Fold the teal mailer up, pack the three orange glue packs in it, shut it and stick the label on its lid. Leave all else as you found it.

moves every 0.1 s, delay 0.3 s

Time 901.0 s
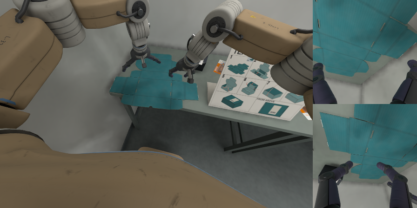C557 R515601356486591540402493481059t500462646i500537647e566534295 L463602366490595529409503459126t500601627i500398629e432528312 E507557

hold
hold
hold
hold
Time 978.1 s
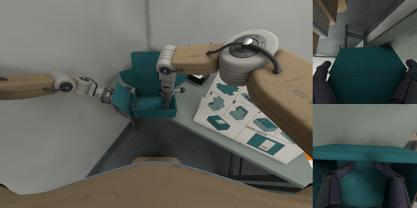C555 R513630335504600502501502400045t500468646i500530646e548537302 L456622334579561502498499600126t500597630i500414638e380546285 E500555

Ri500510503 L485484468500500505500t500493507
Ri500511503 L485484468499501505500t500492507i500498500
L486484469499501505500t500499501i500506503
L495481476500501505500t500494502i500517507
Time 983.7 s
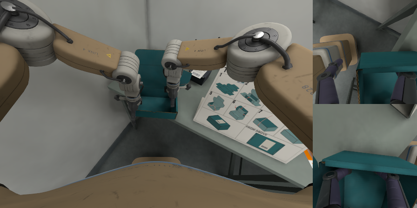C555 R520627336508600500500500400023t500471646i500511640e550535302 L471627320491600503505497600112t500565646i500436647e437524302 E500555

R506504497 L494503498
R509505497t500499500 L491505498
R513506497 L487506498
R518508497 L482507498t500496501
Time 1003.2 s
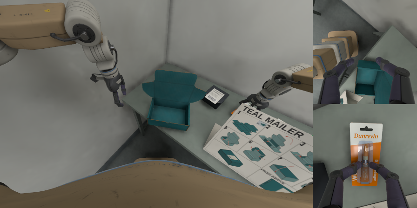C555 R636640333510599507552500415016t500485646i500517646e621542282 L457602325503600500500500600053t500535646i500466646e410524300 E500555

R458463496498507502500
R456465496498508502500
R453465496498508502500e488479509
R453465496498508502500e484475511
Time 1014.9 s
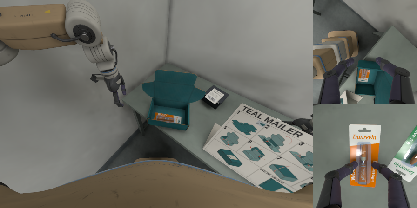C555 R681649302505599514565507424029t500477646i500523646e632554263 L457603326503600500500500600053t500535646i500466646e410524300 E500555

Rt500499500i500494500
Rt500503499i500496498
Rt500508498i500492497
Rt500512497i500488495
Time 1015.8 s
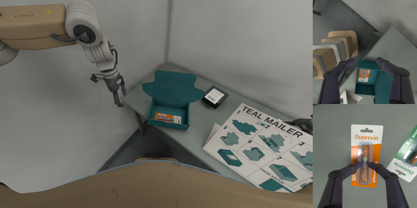C555 R681649302505599514565507424016t500483645i500516646e632554263 L457603326503600500500500600053t500535646i500466646e410524300 E500555

hold
hold
R497484499
R495470500
R487459502500502500500
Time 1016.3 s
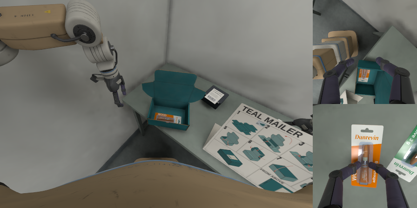C555 R681649302505599514565507424016t500483646i500516646e632554263 L457603326503600500500500600053t500535646i500466646e410524300 E500555

R476458505499504501500
R463462510498506502500
R454468514497507503500
R449473516497507503500
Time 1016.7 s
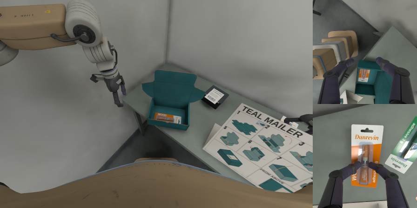C555 R676636303506599514563507422016t500483646i500516646e636542257 L457603326503600500500500600053t500535646i500466646e409524300 E500555

R448476517497507502500
R447477517497507502500
R447477517498507503500
R447477516498507503500
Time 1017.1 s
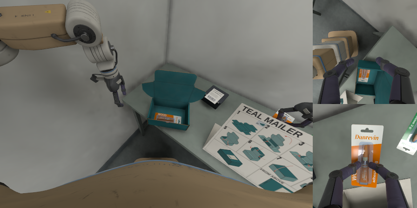C555 R658625310504599511555506417016t500483646i500516646e637537254 L457603326503600500500500600053t500535646i500466646e410524300 E500555

R447478517498507502500
R447478517498507502500e486481527
R448478516498507502500e484477527
R449477516499507502500e481478528
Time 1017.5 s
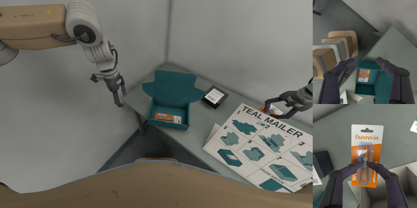C555 R636616317503600508546506411016t500483646i500516646e635533260 L457603326503600500500500600053t500535646i500466646e410524300 E500555

R447477516499507502500e478479529
R447477516499507502500e475478529
R448477515499507502500e472477528
R447475512499508502500e470477526
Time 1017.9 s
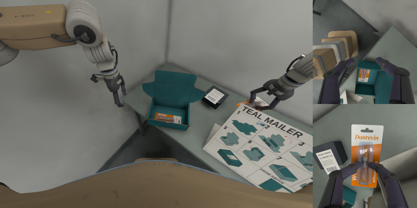C555 R615607324502600506537505407016t500483646i500516646e628524270 L457603326503600500500500600053t500535646i500466646e410524300 E500555

R447474508499508502500e470476521
R448475500499507502500e473477515
R447478493499507502500e474478512
R445485487500508501500e475482511
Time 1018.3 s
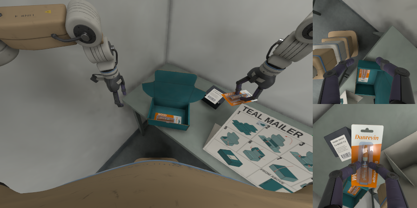C555 R594598329500600504527504404016t500483646i500516646e617514280 L458603325503600500500500600053t500535646i500466646e410524300 E500555

R445493484500508501500e475489513
R445499484499508502500e475495515
R444502484499508502500
R444504484499508502500
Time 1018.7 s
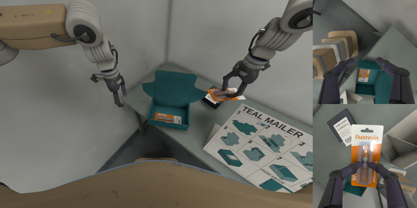C555 R573592326500600504516504401016t500483646i500516646e607507284 L458603325503600500500500600053t500535646i500466646e410524300 E500555

R445508485499509502500
R447516490499509502500
R448526496499510502500
R455533502499510502500
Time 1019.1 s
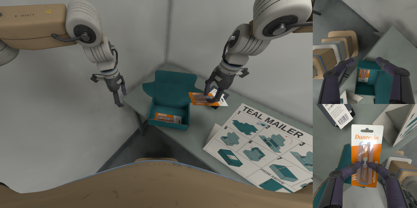C555 R550594320498600503505503400016t500483646i500516646e595507291 L458603325503600500500500600053t500535646i500466646e411524300 E500555

R460539506499510502500
R464541508500510502500
R468539507500510502500
R479525504
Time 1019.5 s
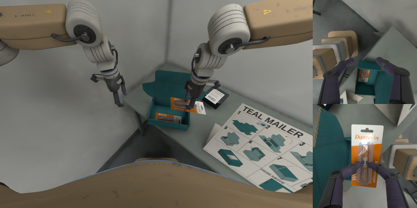C555 R530608320497600501491501400016t500483646i500516646e579516300 L458603325503600500500500600053t500535646i500466646e411524300 E500555

R492509501
hold
hold
hold
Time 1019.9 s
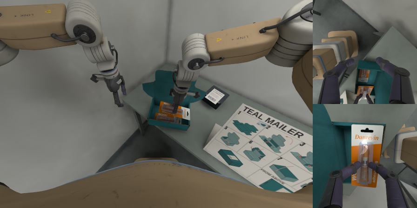C555 R521619322495600501482500402016t500483646i500516646e570525303 L458603325503600500500500600053t500535646i500466646e411524300 E500555

hold
R489512505504501498500
R479527511508501495500
R481537516511501494500
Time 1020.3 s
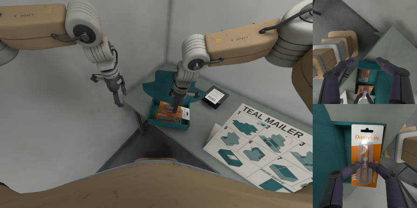C555 R521619322495600501482500402016t500483646i500516646e570525303 L458603325503600500500500600053t500535646i500466646e411524300 E500555

R492538519511500494500
R500538519512500494500
R503537516511500495500
R503530510508500497500e489531497
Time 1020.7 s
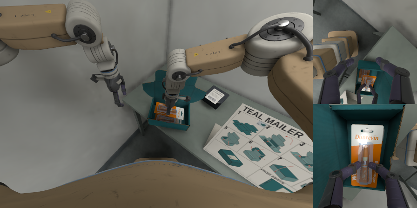C555 R515632329503599513481513403016t500483646i500516646e557534303 L458603325503600500500500600053t500535646i500466646e411524300 E500555

R502523505505500498500e495529497
R502513501
hold
R501499499
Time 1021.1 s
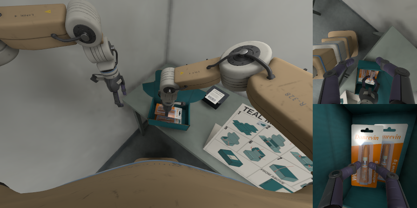C555 R516645334508597524482525405016t500483646i500516646e551546302 L458603325503600500500500600053t500535646i500466646e411524300 E500555

R501499499
hold
Rt500506497i500492497
Rt500502499i500497499
Rt500499500i500501500
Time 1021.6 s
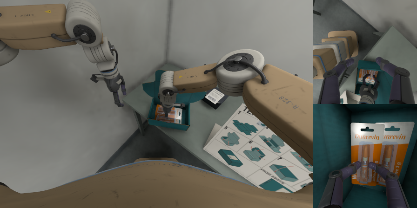C555 R516647335508597525482526405016t500483646i500516646e551547302 L458603325503600500500500600053t500535646i500466646e411524300 E500555

Rt500497500i500503500
Rt500496500i500504500
hold
hold
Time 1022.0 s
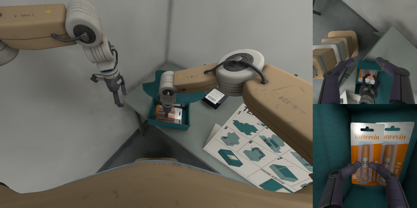C555 R516647335508597525482526405020t500481646i500517646e551547302 L458603325503600500500500600053t500535646i500466646e411524300 E500555

Rt500499500
R501496498t500499500
R500482493
R499467487
R498460483i500501500
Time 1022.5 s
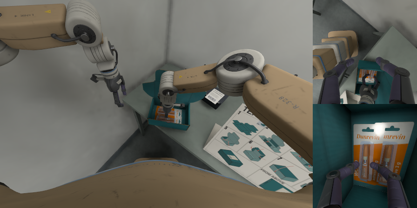C555 R516647335508597525482526405026t500478646i500520646e551547302 L458603325503600500500500600053t500535646i500466646e411524300 E500555

R498460481
R497459479e500471499
R500461480500501500500i500501500e500464497
R518467484500505500500e513461497
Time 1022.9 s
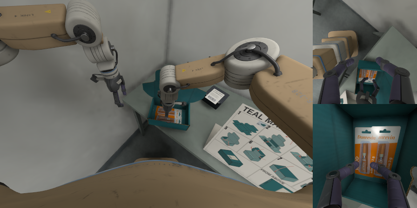C555 R515634330508596525482526405027t500478646i500521646e554538303 L458603325503600500500500600053t500535646i500466646e411524300 E500555

R539473487499509501500t500499500i500502500e532468499
R551476490499512502500e546476499
R553477490499512502500t500499500e549478496
R552477490499512502500t500499500e547478491
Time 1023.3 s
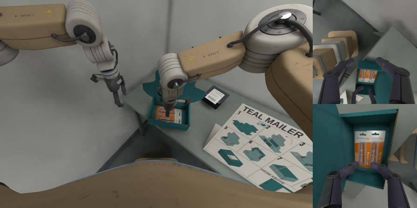C555 R519620323509596526478527406028t500478646i500522646e561523302 L458603325504600500500500600053t500535646i500466646e411524300 E500555

R552477491499512502500t500499500
R553478494499513502500
R555479498499513502500t500499500i500501500
R555483505500512502500
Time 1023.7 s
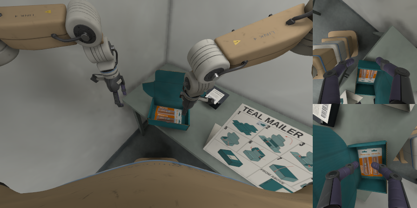C555 R540611319509597524462525411030t500476646i500523646e581514299 L458603325503600500500500600053t500535646i500466646e411524300 E500555

R552487512500511502500t500499500i500502500
R550490517500512502500
R549491521501512502500t500499500e531503480
R550492522501512502500e526504482
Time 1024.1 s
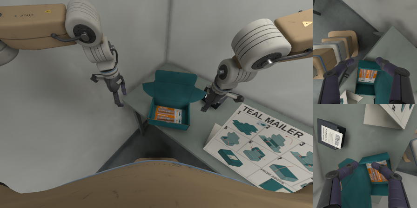C555 R562603320509597522447523419032t500475646i500524646e603512290 L458603325503600500500500600053t500535646i500466646e410524300 E500555

R550493521501511502500t500499500i500501500e522505484
R551496514501511502500t500499500
R551500506502511502500t500499500
R551505493502511502500t500499500
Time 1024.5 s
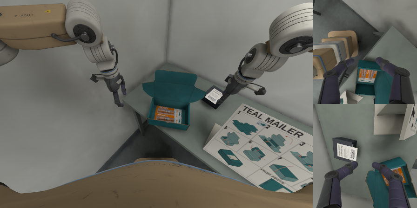C555 R582600329509597520433521429034t500474646i500525646e615514281 L458603326503600500500500600053t500535646i500466646e410524300 E500555

R548510482501511502500t500499500i500501500
R546513474501511502500
R543513472501511502500t500499500i500501500
R543514470501511502500
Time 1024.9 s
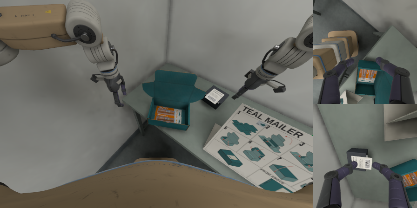C555 R604602330508598520422519441036t500473646i500526646e627520271 L458603325503600500500500600053t500535646i500466646e410524300 E500555

R543515470501511502500t500499500i500501500
R544515470501511502500t500499500
R544515469501511502500t500499500i500502500
R543515470501511502500
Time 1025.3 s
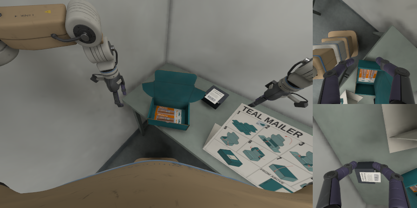C555 R622608319507598520413516454038t500472646i500527646e637529255 L458603326503600500500500600053t500535646i500466646e410524300 E500555

R543514470501511502500t500499500
R544514469501512502500
R543514468501511502500t500499500i500501500
R542512466501511502500t500499500e501510476
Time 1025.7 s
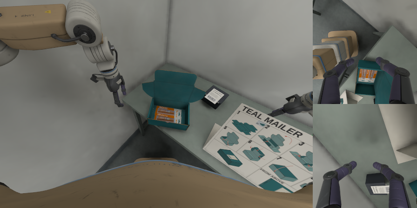C555 R641615308507598521406513468041t500471646i500528646e640539240 L457603326503600500500500600053t500535646i500466646e410524300 E500555

R539510464501511502500t500499500i500501500e500505478
R537507461501511501500t500499500
R535505460501511501500t500499500i500501500
R533504459501511501500e499500483
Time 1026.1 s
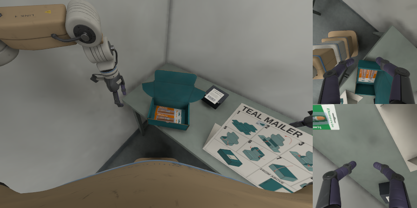C555 R659622294506598521402509484042t500470646i500529646e641544228 L457603326503600500500500600053t500535646i500466646e410524301 E500555

R533504457501511501500t500499500i500501500e499494485
R534503457501511501500i500501500
R534503456501511502500t500499500i500502500
R531505454501511501500t500499500
